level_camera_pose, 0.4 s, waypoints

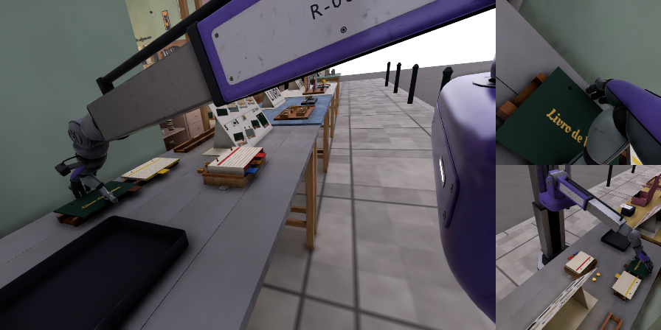R -469 288 548, 6 99 10, -93 2 37, 93, tips 15 -29 111, 21 121 107, 4 123 111, -13 123 108, -30 117 86. Base. Camera 1107, -5 39 92, 99 12 0
R383572387506599510407502537093t500500500i500500500m500500500r500500500l500500500 B500500500

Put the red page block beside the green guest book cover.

R383565387t501500501
